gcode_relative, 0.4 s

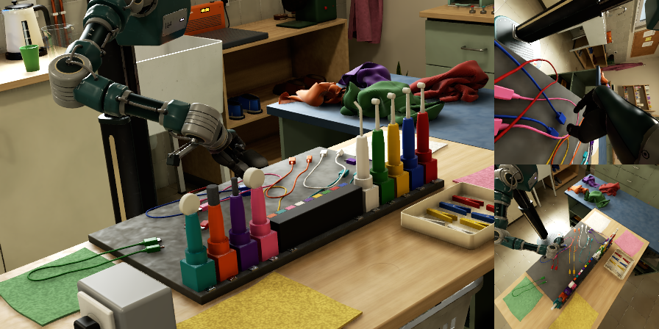R 433 -305 63, 44 37 -82, -64 77 0, 14, tips 15 26 125, 15 66 126, 7 44 74, -10 40 66, -21 39 60. Base. Camera 1229 -1848 710, -42 84 -34, 90 42 -8

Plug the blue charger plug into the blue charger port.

G91 G1 X5.4 Y5.3 Z-30.1 A0.6 B0.9 C-0.5 S13.4
